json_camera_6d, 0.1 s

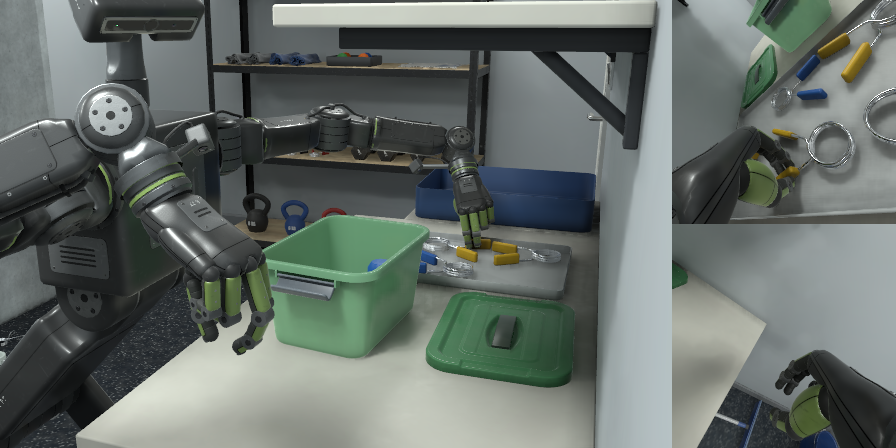R -104 105 683, 0 96 28, 90 12 -42, 24, tips 15 27 124, 23 66 126, 6 66 125, -10 40 66, -22 39 59. L 295 37 1536, 21 94 26, 5 -28 96, 5, tips 15 -38 124, 23 -58 125, 6 -58 125, -10 -40 60, -21 -41 54. Base. Camera 487, 0 -96 -28
{"right": {"position": [-0.104, 0.105, 0.683], "rotation": [0.441, -0.249, 0.862, 0.898, 0.125, -0.423], "gripper": 0.024, "thumb": [0.015, 0.027, 0.124], "index": [0.023, 0.066, 0.126], "middle": [0.006, 0.066, 0.125], "ring": [-0.010, 0.040, 0.066], "little": [-0.022, 0.039, 0.059]}, "left": {"position": [0.295, 0.037, 1.536], "rotation": [-0.977, 0.190, 0.101, 0.045, -0.277, 0.960], "gripper": 0.005, "thumb": [0.015, -0.038, 0.124], "index": [0.023, -0.058, 0.125], "middle": [0.006, -0.058, 0.125], "ring": [-0.010, -0.040, 0.060], "little": [-0.021, -0.041, 0.054]}, "base": [0.000, 0.000, 0.000]}

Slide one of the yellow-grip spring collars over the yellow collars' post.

{"right": {"position": [-0.104, 0.105, 0.683], "rotation": [0.441, -0.250, 0.862, 0.898, 0.125, -0.423], "gripper": 0.025, "thumb": [0.015, 0.027, 0.124], "index": [0.023, 0.066, 0.126], "middle": [0.006, 0.067, 0.125], "ring": [-0.010, 0.040, 0.067], "little": [-0.021, 0.039, 0.059]}, "left": {"position": [0.294, 0.017, 1.527], "rotation": [-0.976, 0.191, 0.101, 0.045, -0.277, 0.960], "gripper": 0.000, "thumb": [0.019, -0.064, 0.113], "index": [0.021, -0.044, 0.120], "middle": [0.005, -0.046, 0.119], "ring": [-0.010, -0.041, 0.058], "little": [-0.021, -0.041, 0.052]}, "base": [0.000, 0.000, 0.000]}
